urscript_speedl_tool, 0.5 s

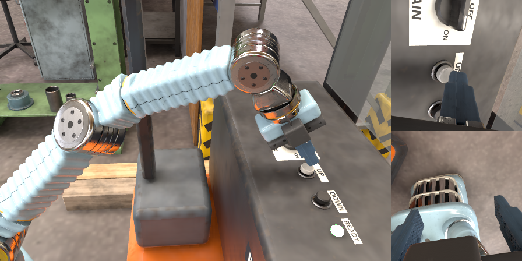R -391 352 -159, 0 100 0, -64 0 -77, 94. L 218 363 422, 57 82 4, 82 -58 5, 0. Camera 1267, 2 60 80, 100 -3 0

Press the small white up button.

speedl(in_tool([-0.001, 0.001, 0.000, 0.00, 0.00, 0.00]), a=5) # right
rq_move(0) # right
speedl(in_tool([0.000, -0.045, -0.123, 0.00, 0.00, 0.00]), a=5) # left
rq_move(64) # left
